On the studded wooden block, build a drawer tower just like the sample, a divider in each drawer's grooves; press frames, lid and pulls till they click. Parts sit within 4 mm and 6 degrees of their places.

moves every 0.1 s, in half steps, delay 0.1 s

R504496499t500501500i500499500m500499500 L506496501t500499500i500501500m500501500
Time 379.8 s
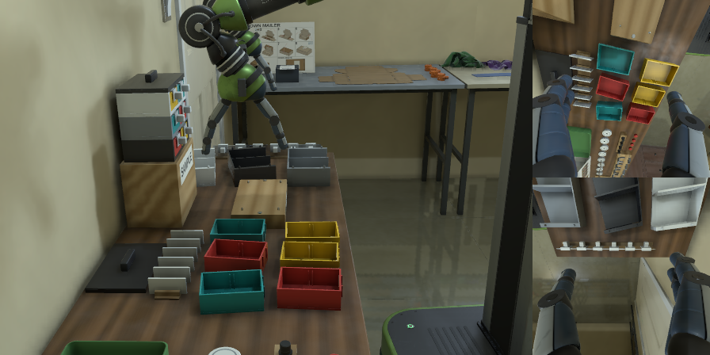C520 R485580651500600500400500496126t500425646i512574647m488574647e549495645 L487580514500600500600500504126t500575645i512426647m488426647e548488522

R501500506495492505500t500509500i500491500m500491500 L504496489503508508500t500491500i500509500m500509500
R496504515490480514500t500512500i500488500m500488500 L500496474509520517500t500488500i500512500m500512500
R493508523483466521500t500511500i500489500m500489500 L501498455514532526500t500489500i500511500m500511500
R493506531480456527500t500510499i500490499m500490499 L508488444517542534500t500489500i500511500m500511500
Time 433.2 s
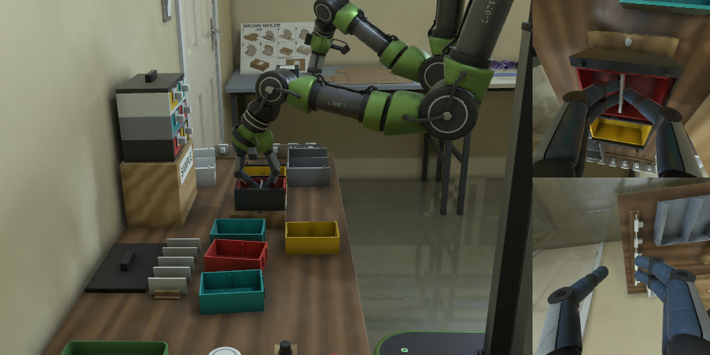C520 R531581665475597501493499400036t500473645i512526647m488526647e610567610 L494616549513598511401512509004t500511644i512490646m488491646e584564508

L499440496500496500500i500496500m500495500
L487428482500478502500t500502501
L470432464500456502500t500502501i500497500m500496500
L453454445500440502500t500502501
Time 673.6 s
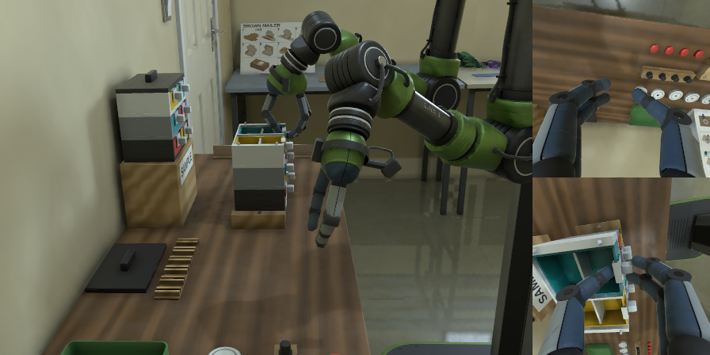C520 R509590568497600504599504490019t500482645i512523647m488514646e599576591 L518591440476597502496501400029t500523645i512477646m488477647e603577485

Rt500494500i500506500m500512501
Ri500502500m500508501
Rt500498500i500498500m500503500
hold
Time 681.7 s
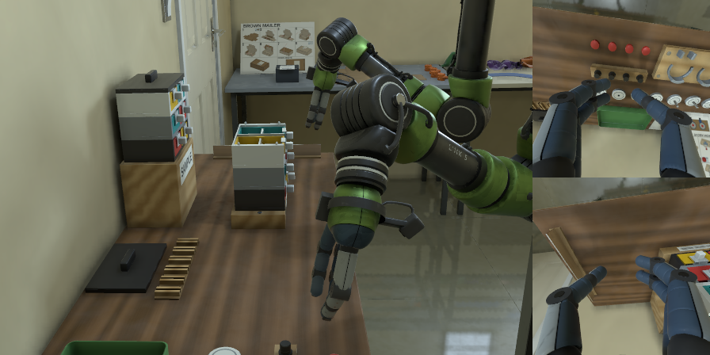C520 R529597613475597501492499400040t500471645i512528647m488528646e608582558 L516597402476597502496501400029t500523645i512477646m488477647e601582448

hold
hold
hold
hold
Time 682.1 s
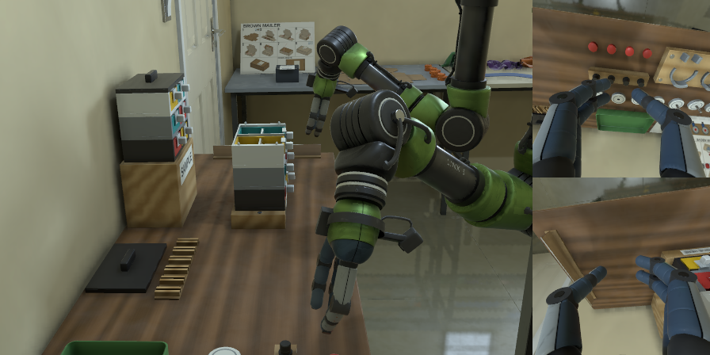C520 R529601613475597501492499400040t500471645i512528647m488528646e608587558 L516601402476597501496501400029t500523645i512477646m488477647e601587447

L481504523500510498500
L458506545499522496500
L432508571497536494500
L416510586497544494500
L408510597497548494500
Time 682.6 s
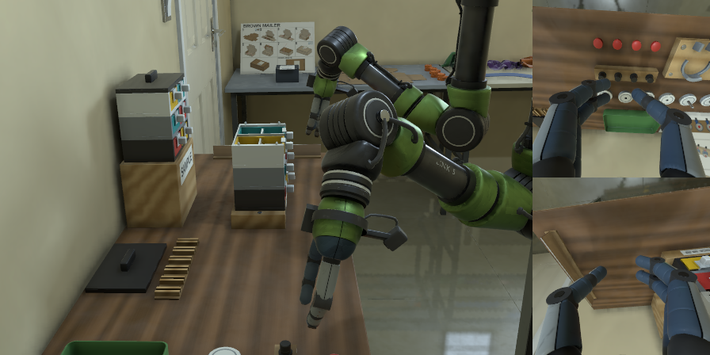C520 R529601613475597501492499400040t500471645i512528647m488528646e608587558 L511602407478597503487500401029t500523645i512477646m488477647e598587447

L406510602497550494500
L405510604497550494500
R502500500 L403510604497552494500
L403510604497552494500
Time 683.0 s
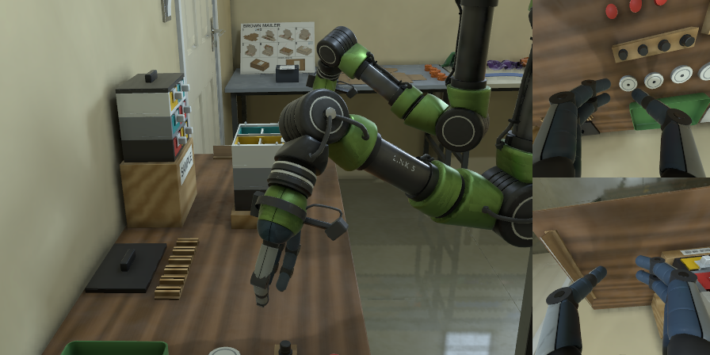C520 R529601613475597501492499400040t500471645i512528647m488528646e608587558 L496604423483598506461499408029t500523645i512477646m488477647e590586446

L403510604495552497500
L402510602495550497500
L402510602495550497500
L403510604495550497500
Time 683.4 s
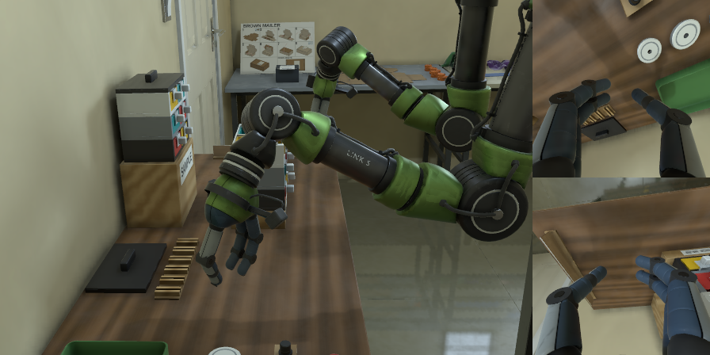C520 R529601613475597501492499400040t500471645i512528647m488528646e608587558 L480606439488599508437498422029t500523645i512477646m488477647e578584448

L405510604493552497500
L405510604494552499500
L404510602494552499500
L403510604494550499500
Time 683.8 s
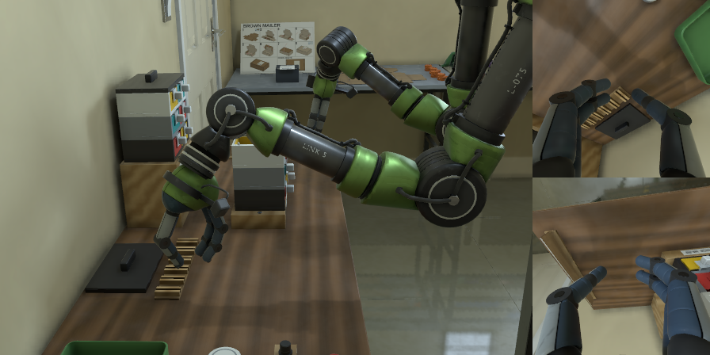C520 R529601613475597501492499400040t500471645i512528647m488528646e608587558 L465608456493600507418498443029t500523645i512477646m488477647e565579452

L403510604494550499500
L402510602494550501500
L404510602494552501500
L406514600494550503500
